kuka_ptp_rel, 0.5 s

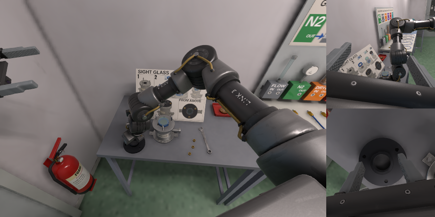R joints 96 5 -123 98 -47 -20 -26, 560 -21 55, 38 18 -91, 43 -90 0, 66. L joints 65 41 -23 92 -63 41 -131, 554 180 476, 0 -100 4, -94 -1 -34, 110. Torso joints 755. Base. Camera 128 -28 636, 69 -25 -68, -34 -94 0

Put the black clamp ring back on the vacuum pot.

R: PTP_REL {A1 -3.00, A2 -0.51, A3 -1.14, A4 -2.27, A5 1.80, A6 -1.56, A7 -2.01}
R: GRIP(63.4)
